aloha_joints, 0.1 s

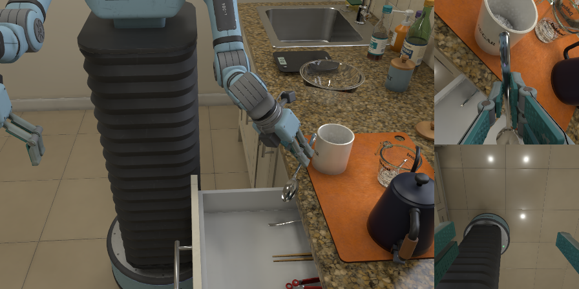R joints 70 0 45 0 -115 0, 553 -212 358, 0 0 -100, 0 -100 0, 120. L joints 35 6 78 -35 -112 -58, 444 389 250, -8 60 -80, 67 62 40, 9. Torso joints 487. Camera 1135 143 829, -79 6 -61, 7 100 1
[0.612, 0.106, 1.363, -0.607, -1.951, -1.017, 0.07, 1.219, 0.000, 0.789, 0.000, -2.010, -0.001, 1.00, 0.487]

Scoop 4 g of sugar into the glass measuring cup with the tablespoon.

[0.545, 0.149, 1.511, -0.722, -1.934, -1.311, 0.00, 1.217, 0.000, 0.794, -0.001, -2.012, 0.000, 1.00, 0.487]
